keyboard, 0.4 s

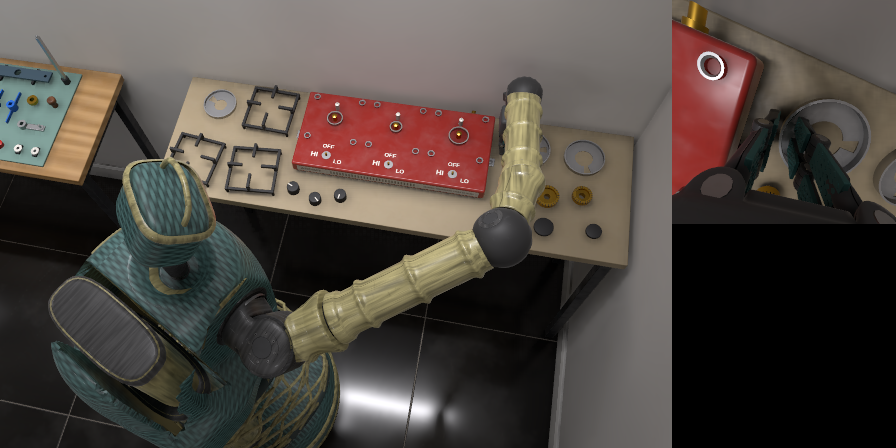R 345 1639 951, 0 100 -1, 99 0 -12, 22. Base. Camera 2482, -7 91 41, 100 8 0

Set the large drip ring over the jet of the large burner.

> f2 x22
